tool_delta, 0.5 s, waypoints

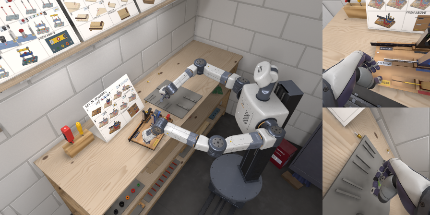R 32 1202 1350, 27 92 29, -73 0 69, 2, tips 18 34 106, 19 57 108, 7 44 67, -10 42 59, -21 40 54. L -71 1164 925, 21 91 37, 97 -24 6, 18, tips 15 -31 124, 21 -64 125, 4 -63 125, -12 -64 122, -27 -66 110. Base. Camera 1253, 0 70 72, 100 1 0

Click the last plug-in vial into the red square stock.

R554436419498554489498t501504498i501497498m500500499r500501499l500501499 L500500500500500500501t500500500i500499500l500500500 B500500500
